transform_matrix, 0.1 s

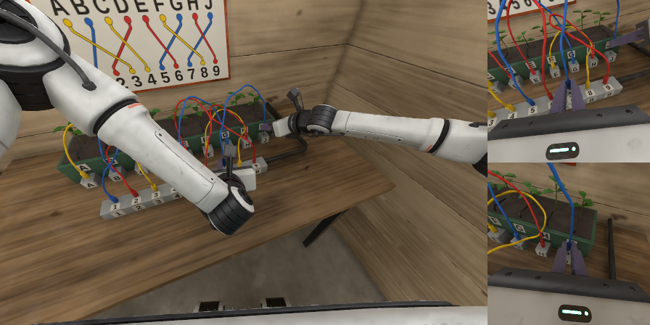R 679 -115 85, 72 39 -57, 48 -88 0, 11. L 493 43 84, 86 12 -50, 14 -99 -1, 11. Base. Camera 149 -4 467, 67 -3 -74, -5 -100 0
right matrix: 0.505 0.478 0.718 0.679 0.273 -0.878 0.393 -0.115 0.819 -0.002 -0.574 0.085; gripper: 0.011
left matrix: 0.496 0.136 0.858 0.493 0.063 -0.991 0.121 0.043 0.866 -0.006 -0.500 0.084; gripper: 0.011
base: 0.000 0.000 0.000

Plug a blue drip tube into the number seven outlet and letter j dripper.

right matrix: 0.505 0.479 0.718 0.681 0.274 -0.878 0.393 -0.117 0.819 -0.002 -0.574 0.080; gripper: 0.000
left matrix: 0.496 0.136 0.858 0.493 0.071 -0.991 0.117 0.044 0.865 0.003 -0.501 0.079; gripper: 0.001
